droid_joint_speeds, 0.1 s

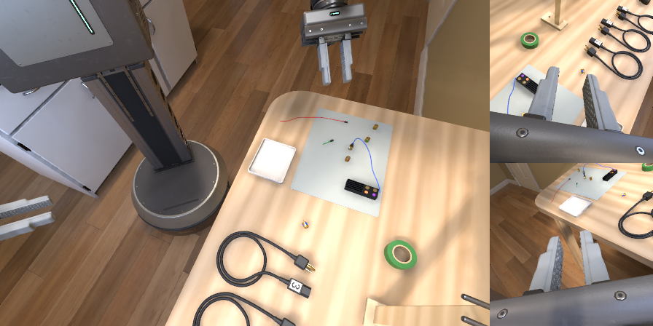R joints 77 39 -77 101 -37 34 -110, 501 -32 270, -20 92 -33, 98 19 -8, 20. L joints -37 64 73 132 -71 -3 -86, 409 525 293, 83 -17 -53, -23 -97 -5, 28. Torso joints 733. Camera 734 273 636, -50 8 -86, 28 96 -8

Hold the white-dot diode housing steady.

[-0.06, -0.10, 0.08, 0.07, -0.08, -0.36, 0.76, 0.81, -0.33, -0.12, -0.24, 0.01, 0.11, -0.56, 0.23, 0.75, 0.002]
